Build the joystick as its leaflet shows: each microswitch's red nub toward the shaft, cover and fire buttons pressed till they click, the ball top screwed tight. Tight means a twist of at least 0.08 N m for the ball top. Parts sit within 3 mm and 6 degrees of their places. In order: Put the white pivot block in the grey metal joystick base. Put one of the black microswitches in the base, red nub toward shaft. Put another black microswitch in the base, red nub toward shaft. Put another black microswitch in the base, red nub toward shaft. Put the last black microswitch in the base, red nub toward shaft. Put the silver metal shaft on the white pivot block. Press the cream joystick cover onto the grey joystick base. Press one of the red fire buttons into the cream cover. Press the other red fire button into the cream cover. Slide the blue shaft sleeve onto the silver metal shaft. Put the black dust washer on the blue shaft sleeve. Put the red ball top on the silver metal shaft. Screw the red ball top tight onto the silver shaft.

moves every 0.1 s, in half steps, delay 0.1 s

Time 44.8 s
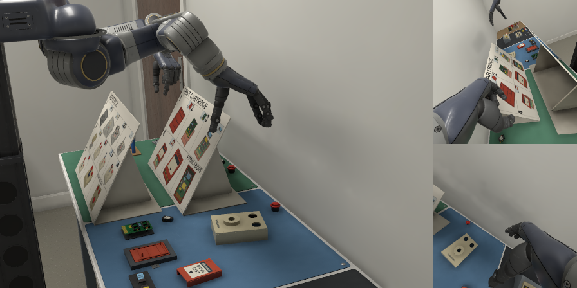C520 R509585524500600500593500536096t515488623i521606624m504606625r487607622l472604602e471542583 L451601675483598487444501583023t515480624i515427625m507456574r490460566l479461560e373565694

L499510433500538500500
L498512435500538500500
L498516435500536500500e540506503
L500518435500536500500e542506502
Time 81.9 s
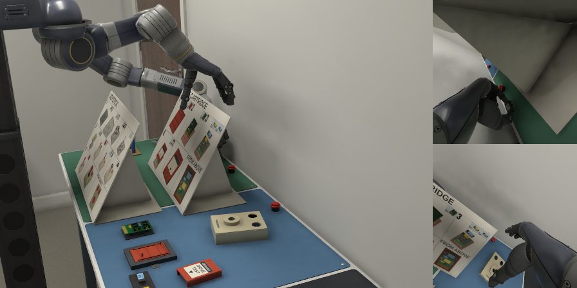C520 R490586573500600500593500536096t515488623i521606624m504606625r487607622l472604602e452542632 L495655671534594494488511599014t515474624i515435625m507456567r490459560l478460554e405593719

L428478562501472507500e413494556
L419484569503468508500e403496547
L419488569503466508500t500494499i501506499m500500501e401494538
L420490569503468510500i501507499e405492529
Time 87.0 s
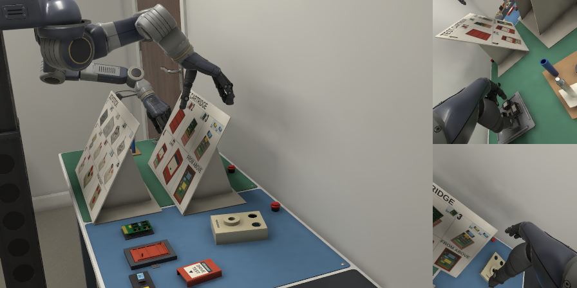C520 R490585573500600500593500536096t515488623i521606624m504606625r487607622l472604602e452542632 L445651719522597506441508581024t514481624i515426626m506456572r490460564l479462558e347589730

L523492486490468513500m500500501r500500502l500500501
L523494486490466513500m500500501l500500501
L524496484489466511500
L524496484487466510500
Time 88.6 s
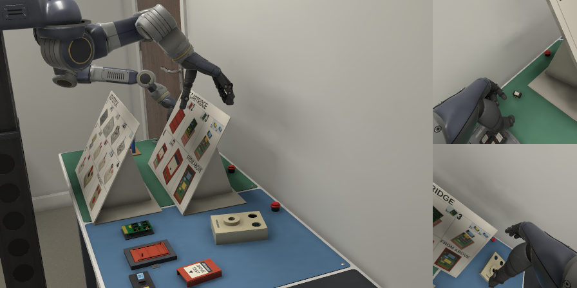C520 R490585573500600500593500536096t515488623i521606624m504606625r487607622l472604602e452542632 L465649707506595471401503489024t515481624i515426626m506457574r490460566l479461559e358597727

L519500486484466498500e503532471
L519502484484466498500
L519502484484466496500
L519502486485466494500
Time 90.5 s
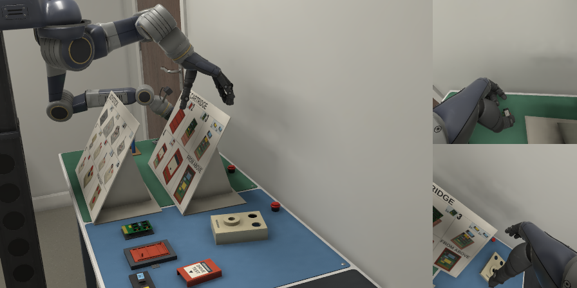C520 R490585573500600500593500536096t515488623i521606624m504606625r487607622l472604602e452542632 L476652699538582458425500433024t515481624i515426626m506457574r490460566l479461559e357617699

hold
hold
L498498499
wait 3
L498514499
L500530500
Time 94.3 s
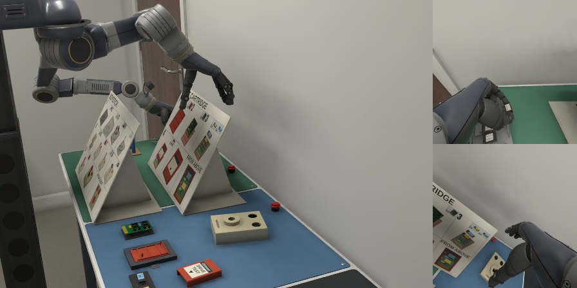C520 R490585573500600500593500536096t515488623i521606624m504606625r487607622l472604602e452542632 L455651720534582455419501441013t515475624i515436626m506456568r490459561l479460555e337598718

L446500549500506500500t500493499i501506499m500500499
L467508528500504500500e485486505
L485514511t500494499m500500501r500500501l500501501
L495514502499502502500
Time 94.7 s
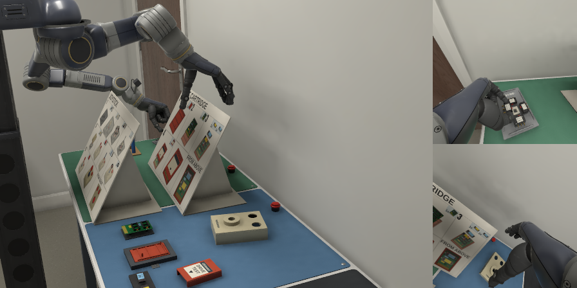C520 R490585573500600500593500536096t515488623i521606624m504606625r487607622l472604602e452542632 L445652730532582454417501444013t515474624i515435626m506456567r490458559l478459554e333594719

L498508499
L499504497
hold
hold
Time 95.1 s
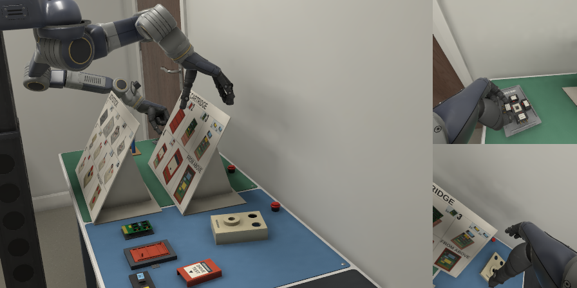C520 R490585573500600500593500536096t515488623i521606624m504606625r487607622l472604602e452542632 L445654730531583453417500445013t515474624i515435626m506456567r490458560l478460555e334594719

hold
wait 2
L501496496
hold
L499498497
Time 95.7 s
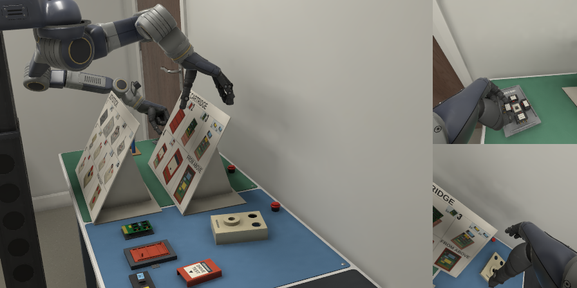C520 R490585573500600500593500536096t515488623i521606624m504606625r487607622l472604602e452542632 L445654730531583453417500445013t515474624i515435626m506456567r490458560l478460555e334594719

hold
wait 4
L499506497507496503500
L501510498511494504500
L501508498507496503500
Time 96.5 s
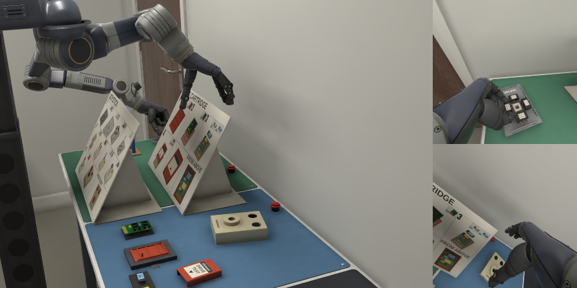C520 R490585573500600500593500536096t515488623i521606624m504606625r487607622l472604602e452542632 L445655730531585457418501443013t515474624i515435626m506456567r490458560l478460555e334594720

L499508497
L499510497
L499508497
L499504497
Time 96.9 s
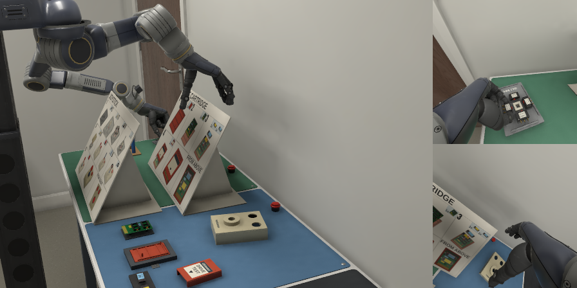C520 R490585573500600500593500536096t515488623i521606624m504606625r487607622l472604602e452542632 L445657730530586458418501442013t515474624i515435626m506456567r490458560l478460555e334594719

hold
Lt501494499
hold
hold
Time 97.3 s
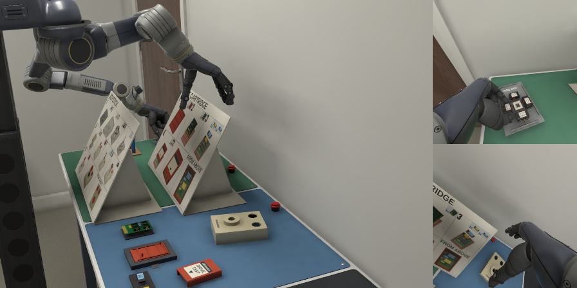C520 R490585573500600500593500536096t515488623i521606624m504606625r487607622l472604602e452542632 L445657730531586458418501442013t515474624i515435626m506456567r490458560l478460555e334594719

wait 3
Lt500497499i500503499
L500502500t500501500i500501500
L500500500t500502500i500498500
L499498497t500503500i500497500
L499494497t500503500i500496500e501492507
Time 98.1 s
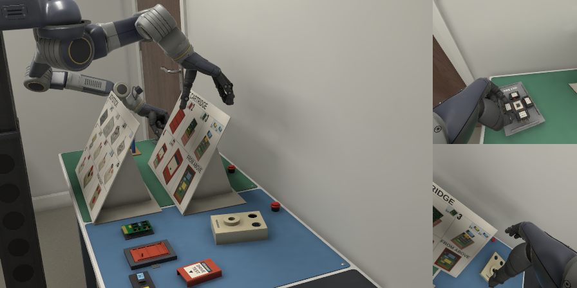C520 R490585573500600500593500536096t515488623i521606624m504606625r487607622l472604602e452542632 L445658730530586458418501442016t516476624i515434626m506456568r490458560l478460555e334595719

L499490497t500507500i500491500m500500502r500500501l500500501
L499478497500502500500t500503500m500501503r500500502l500501502
L497466497502504501500i500495499m500501504l501501503
L491468494504514501500i500499499m500500504r500500502
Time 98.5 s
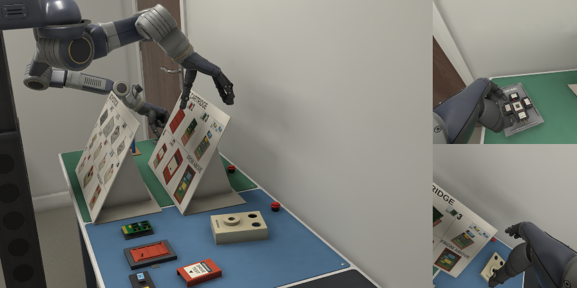C520 R490585573500600500593500536096t515488623i521606624m504606625r487607622l472604602e452542632 L445654730530586458418501443025t515481624i515426626m506457570r490459562l478461556e333592721

L486478492507524503500t500494500i500507499m500499504r500501504l501500503
L484484491509530506500i500505500l500500502
L480484490509534506500
L479484487509536504500t499496500i499504500
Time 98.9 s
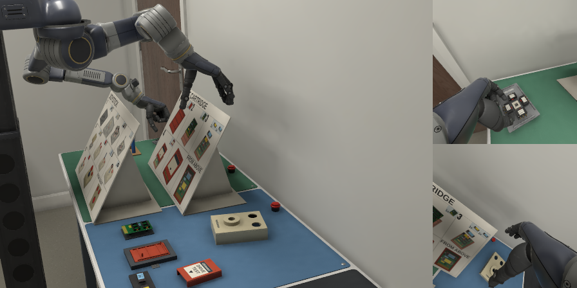C520 R490585573500600500593500536096t515488623i521606624m504606625r487607622l472604602e452542632 L442650729519589458409501460018t516476624i515430625m506456574r490459566l479461559e333587725

L480484486510536502500t500497499i500504499m500500499r500500499
L479484487510536502500t500498500i500503500m499500500r499500500
L479484487510536502500t500497500i500503500m499500500
L477486487510536502500t500494499i500506499m500500498r500500498l500499498e505482515
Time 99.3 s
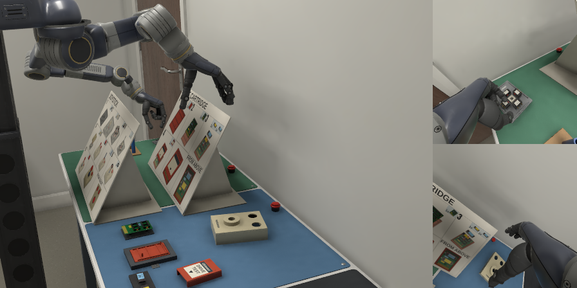C520 R490585573500600500593500536096t515488623i521606624m504606625r487607622l472604602e452542632 L437647727506592462401501486013t515473624i515433625m506456574r490460566l479461559e334585727

L478486485510536502500t500499500i500501500m501500500r501500500l501500500e505482515
L478486485511534500500t500502500i500499500r500500501e504484512
L478486485511534500500m500500502l500500501
L476488484509536499500
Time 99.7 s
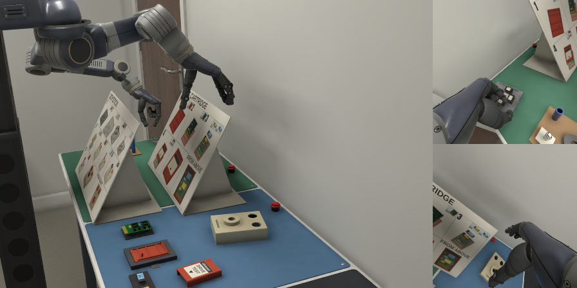C520 R490585573500600500593500536096t515488623i521606624m504606625r487607622l472604602e452542632 L432644724497595469401501513011t515471624i515435625m507456573r490460566l479461559e334581729

L478486485510536497500
L477486487510536497500
L478486485510536497500
L477486482510534496500
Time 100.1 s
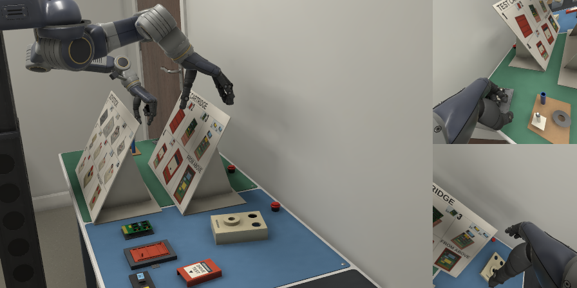C520 R490585573500600500593500536096t515488623i521606624m504606625r487607622l472604602e452542632 L427642722491597478409501540012t515473624i515434625m506456574r490460566l478461559e334579730

L477486482509534495500e500486506
L476486484509536495500e501484509
L476486484509536495500e500488506
L477486482507534492500e499488504
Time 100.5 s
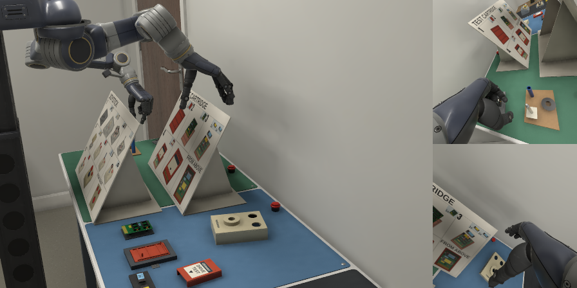C520 R490585573500600500593500536096t515488623i521606624m504606625r487607622l472604602e452542632 L422639719491599488423500564012t515473624i515434625m506456574r490460566l478461559e333576731

L477486482507534492500e497492501
L477486482507536492500e499492502
L480488481507536492500
L480490481505532493500
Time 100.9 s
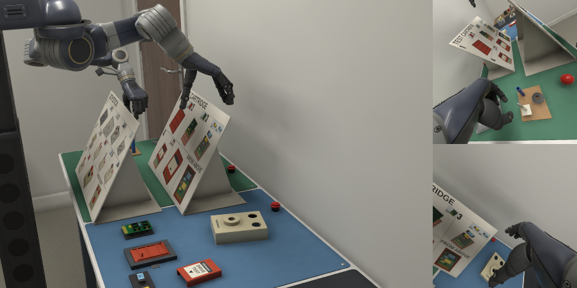C520 R490585573500600500593500536096t515488623i521606624m504606625r487607622l472604602e452542632 L417636716495600496443500582012t515473624i515434625m506456574r490460566l478461559e332574731

L481494482505528493500
L487500488502522494500
L492504493501514496500
L496504494501508498500
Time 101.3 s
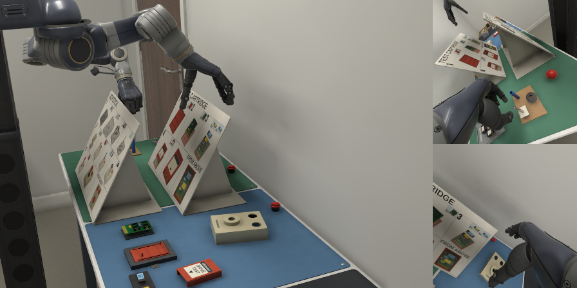C520 R490585573500600500593500536096t515488623i521606624m504606625r487607622l472604602e452542632 L414635714499600499460500592012t515473624i515434625m506456574r490460566l478461559e332574731

L498502495501506498500
hold
hold
hold
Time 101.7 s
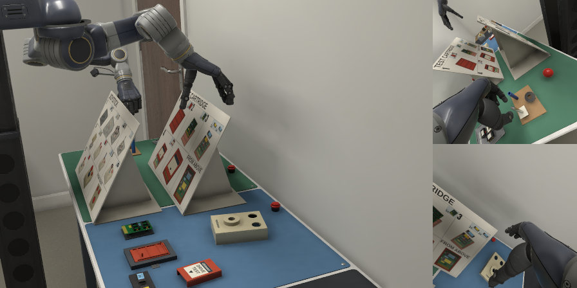C520 R490585573500600500593500536096t515488623i521606624m504606625r487607622l472604602e452542632 L414636713500600500463500593012t515473624i515434625m506456574r490460566l478461559e332574731

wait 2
L497514497
L497530497
L499536497500502500500e508510501
L499534497
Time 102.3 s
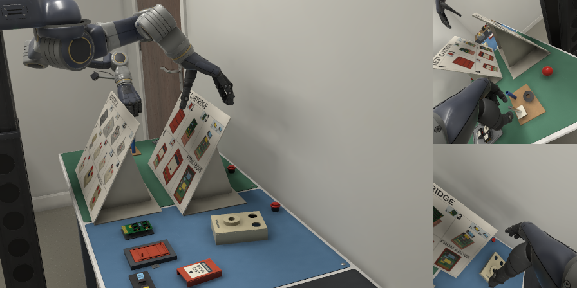C520 R490585573500600500593500536096t515488623i521606624m504606625r487607622l472604602e452542632 L413642713500600500464500593012t515473624i515434625m506456574r490460566l478461559e333576731

L499530497
L499526497
L499514497
L499504497
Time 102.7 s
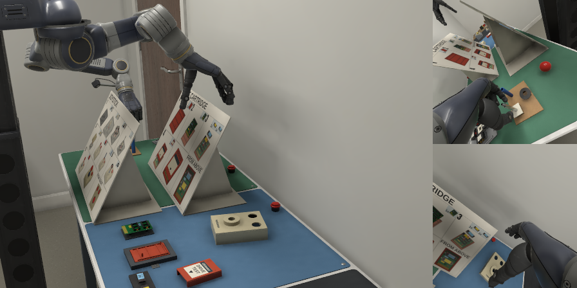C520 R490585573500600500593500536096t515488623i521606624m504606625r487607622l472604602e452542632 L413647713500600500464500593012t515473624i515434625m506456574r490460566l478461559e334579730

hold
Lt500496500i500503500
Li500504500
Lt500496500
Lt500496500i500504500
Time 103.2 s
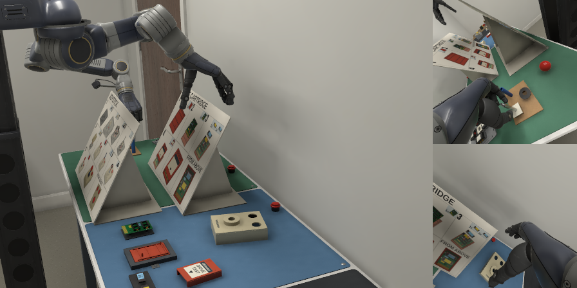C520 R490585573500600500593500536096t515488623i521606624m504606625r487607622l472604602e452542632 L413647713500600500464500593007t515469624i516437625m506456574r490460566l478461559e334579730

Li500504500
Lt499497500i500504500
Lt500497500i501504500
Lt500496500i501504500
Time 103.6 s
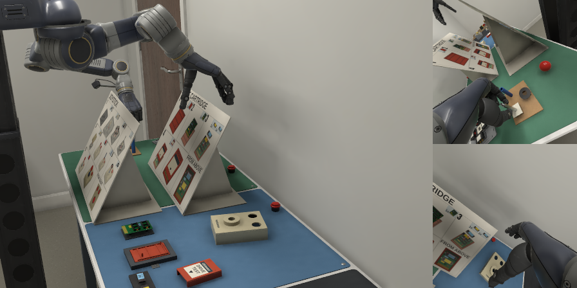C520 R490585573500600500593500536096t515488623i521606624m504606625r487607622l472604602e452542632 L413647713500600500464500593001t515465624i516442625m506456574r490460566l478461559e334579730

Lt500496500i500504500
Lt500501500i500501500
Lt500496498i500505498m500500499r500500499l501500499
Lt500494498i501507497m500500497r500500497l501500497
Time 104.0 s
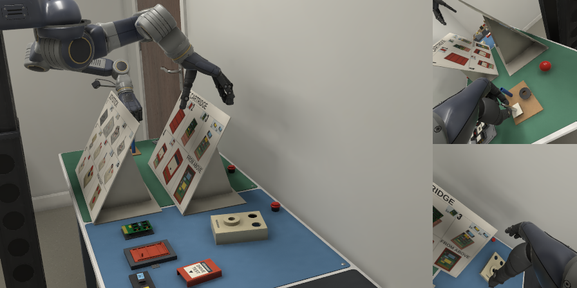C520 R490585573500600500593500536096t515488623i521606624m504606625r487607622l472604602e452542632 L413647713500600500464500593000t515465624i516443626m506456574r490460566l479461559e334579730

Lt501493498
Lt501493498m500500497r500500497
Lm500500497r500500497l500500498
Lm500500497l500500498
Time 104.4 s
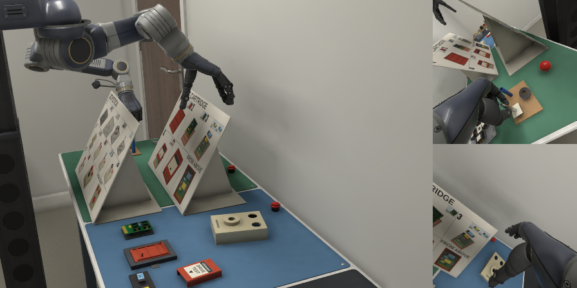C520 R490585573500600500593500536096t515488623i521606624m504606625r487607622l472604602e452542632 L413647713500600500464500593000t515464624i516444625m506456571r490460562l479461556e334579730

Lm500500497r500500497l500499498
L499496497
L499482497m500500497r500499497l501499498
L501466498
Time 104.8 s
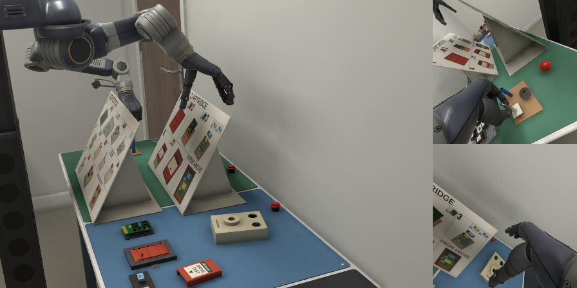C520 R490585573500600500593500536096t515488623i521606624m504606625r487607622l472604602e452542632 L413646713500600500464500593000t515464624i516444625m506456568r490460559l479460554e333578730

L512464503500496500500
L527470507500494500500m500499498r500499499l500499499
L553476517502492501500e545490529
L576480524502488501500e566492535
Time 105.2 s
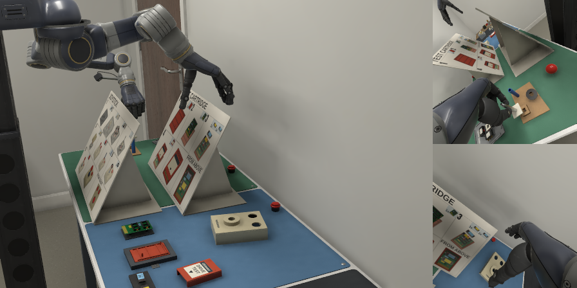C520 R490585573500600500593500536096t515488623i521606624m504606625r487607622l472604602e452542632 L420639715500600500460500592000t515464624i516444625m506455565r490458558l479458552e338576734

L588484527500486500500e575496532
L589488525500486500500
L588492522502486501500
L581498517502486501500
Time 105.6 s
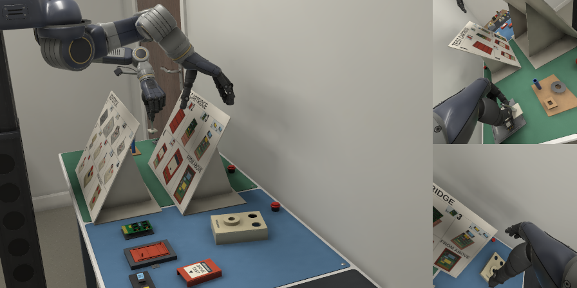C520 R490585573500600500593500537096t515488623i521606624m504606625r487607622l472604602e452542632 L438637720499600500452500588000t515464624i516444625m507455565r490458558l479458552e351576738

L559506513501490498500e555500509
L534514507501494498500
L514516503
L503516499
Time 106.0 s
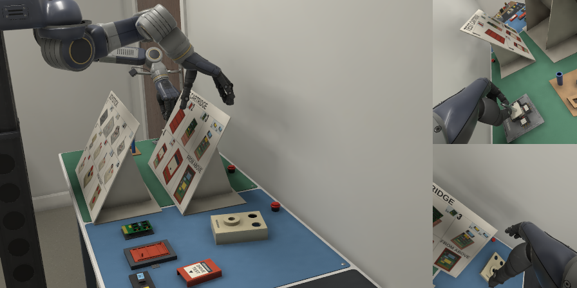C520 R490585573500600500593500536096t515488623i521606624m504606625r487607622l472604602e452542632 L450640723499600500446499584000t515464624i516444625m507455565r490458558l479458552e364577740

L499512497
L497508497
hold
L499500497
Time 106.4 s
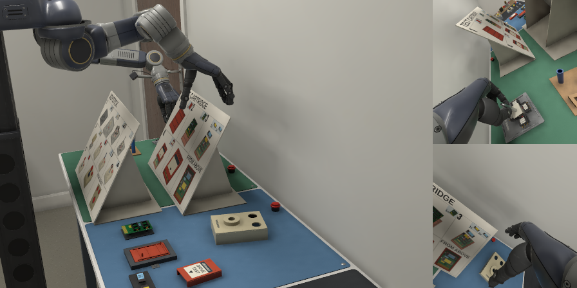C520 R490585573500600500593500536096t515488623i521606624m504606625r487607622l472604602e452542632 L449642723499600500446499584000t515464624i516444625m507455565r490458558l479458552e364578740

hold
hold
hold
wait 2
L498504499498502499500
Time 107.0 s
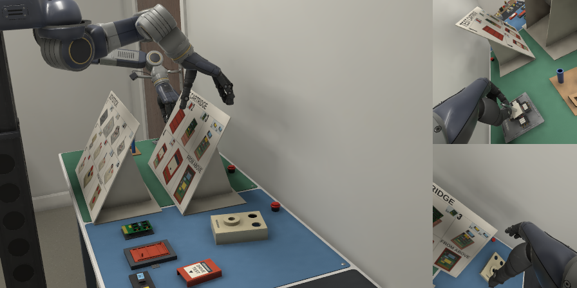C520 R490585573500600500593500536096t515488623i521606624m504606625r487607622l472604602e452542632 L450642723499600500446499584000t515464624i516444625m507455565r490458558l479458552e364578740

L498510499498504499500
L499512497
L498512499
L498510499
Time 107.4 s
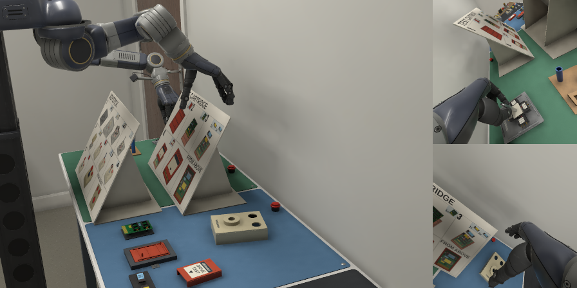C520 R490585573500600500593500536096t515488623i521606624m504606625r487607622l472604602e452542632 L450645723499600499448500585000t515464624i516444625m507455565r490458558l479458552e364580739

L499508497
L499504497
hold
hold
